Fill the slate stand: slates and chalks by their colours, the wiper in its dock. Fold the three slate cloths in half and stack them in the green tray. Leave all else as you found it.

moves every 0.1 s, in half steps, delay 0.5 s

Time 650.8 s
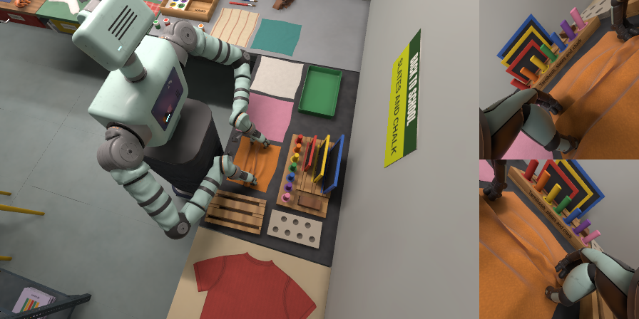C569 R492765317501600500595499470028t513522603i518564605m504560604e432706261 L507764363500600499405500530055t512497604i517429606m503428605e486706444

Rt499486501i500509500m500513500 Lt501476498i499519499m500507500
Rt500485500i500509500m500513500 Lt502472496i499521498m500508499
Rt500483500i500509500m500511500 Lt502477496m500508499
Rt500483500i499506500m500508500 Lt501487497i500514498m500508499
Rt500485500i499506500 Lt499513502i500499500m500497501
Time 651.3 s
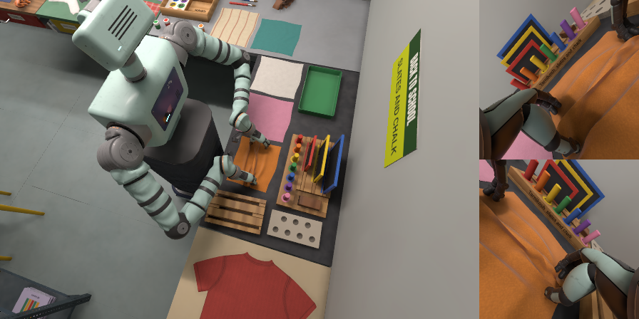C569 R493765317501600500595499470029t513521604i518563605m504560605e432706260 L507764363500600500405500530058t512498605i518424605m503430604e486706444

Rt500487500m500505501 Lt499521503i500492501m500489502
Rt500488499m500503501 Lt499520502i500489500
Rm500503501 Lt500514501i501489500m500489501
Rt500508500i500495500m500498500 Lt500510500i501490500m500490501
Rt501523499i500489500m500493500 Lt500508500i501491500m500491501
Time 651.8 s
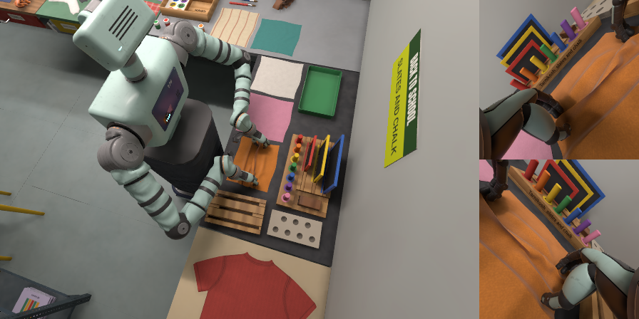C569 R493765317500600500595500470051t513509604i518573605m504574605e432706260 L508764362500600499405500530021t514472601i517436605m503440603e486706444

R502498499500500500500t501533496i500482499m500489499 L502498499500500500500m500491501
Rt502531495i500485499m500488499 Lm500491501
Rt502525493i500485497m500488498 Lt500499500i500501500
Rt501516495i500486497m500488499 L498500501t500497500i499504500m501494501
Rt501511497i500488497m500489499 Lt500496500i499505500
